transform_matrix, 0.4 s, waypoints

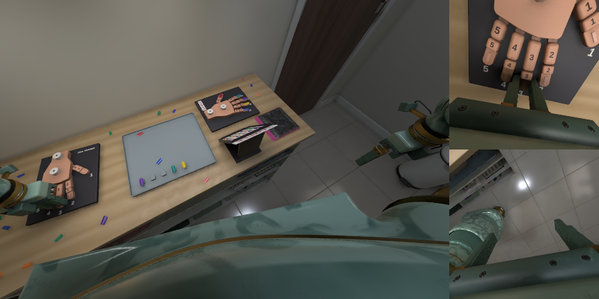R 237 -522 132, 0 0 -100, 0 -100 0, 110. L 335 510 26, 0 0 -100, 19 -98 0, 18. Base. Camera 134 -13 549, 48 -10 -87, -21 -98 0
right matrix: 1.000 0.000 -0.001 0.237 0.000 -1.000 0.000 -0.522 -0.001 0.000 -1.000 0.132; gripper: 0.110
left matrix: 0.982 0.191 -0.001 0.335 0.191 -0.982 0.001 0.510 -0.001 -0.001 -1.000 0.026; gripper: 0.018
base: 0.000 0.000 0.000

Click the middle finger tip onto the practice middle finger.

right matrix: 1.000 0.000 0.000 0.236 0.000 -1.000 0.001 -0.523 0.000 -0.001 -1.000 0.132
left matrix: 0.982 0.191 -0.001 0.335 0.191 -0.982 0.000 0.510 0.000 -0.001 -1.000 0.032
